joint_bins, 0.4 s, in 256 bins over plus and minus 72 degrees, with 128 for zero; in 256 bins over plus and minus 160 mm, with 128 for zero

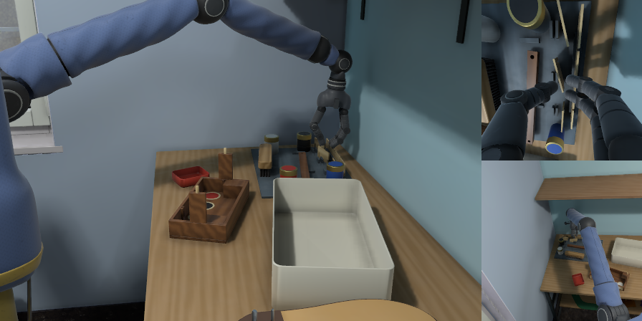R joints 25 115 -105 50 -21 67 -169, -64 -1215 84, 5 9 -99, -58 -81 -10, 13, tips 0 -18 176, 15 17 178, -15 17 178. Torso joints 545. Base. Camera -1210 -5 616, 76 -56 -34, -60 -80 -1

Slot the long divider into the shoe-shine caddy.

130 122 119 117 138 135 132 22 128 128 128 128 128 128 128 128 128 128 128 128 128
